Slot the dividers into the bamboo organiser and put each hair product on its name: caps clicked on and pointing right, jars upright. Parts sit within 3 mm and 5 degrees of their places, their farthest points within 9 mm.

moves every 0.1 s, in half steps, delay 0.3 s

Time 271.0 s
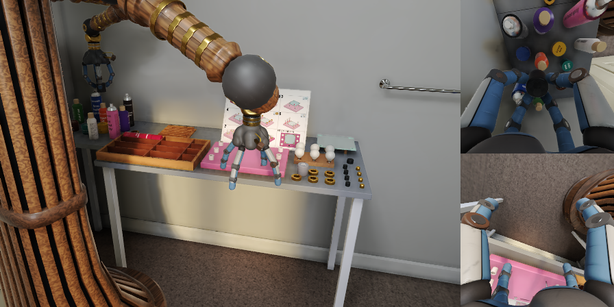C524 R519637528500600500416500554196t500390679i609500679m500609679r391500679e509537428 L331604710500600500542500409037t500536678i536499677m501479678r479501677e399500640

L582500509500490498500
L557508505500492498500
L533514503500494498500
L512512502
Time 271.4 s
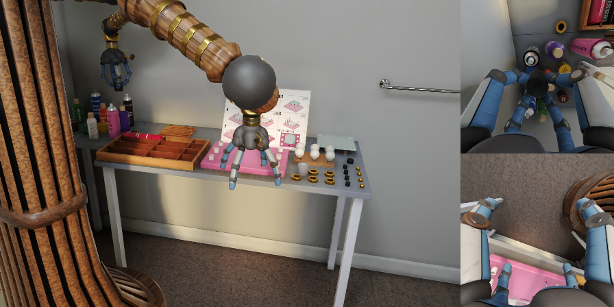C524 R519637528500600500416500554196t500390679i609500679m500609679r391500679e509537428 L352604713499600500550500413037t500536678i536499677m501479678r479501677e408498632

Lm498524486
hold
hold
L498498498
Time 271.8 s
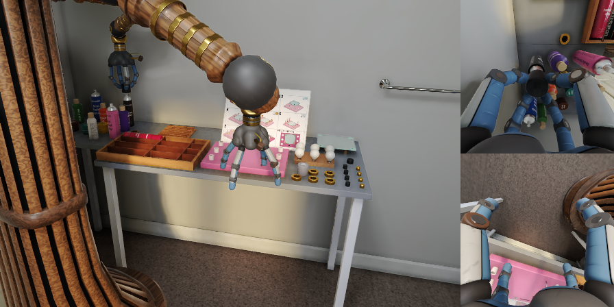C524 R519637528500600500416500554196t500390679i609500679m500609679r391500679e509537428 L362606714500600500554500416037t500536678i536499677m501479678r479501677e410500629

hold
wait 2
L498516500
L502530502e494520501
L500534502i475503488r523498487e492520503
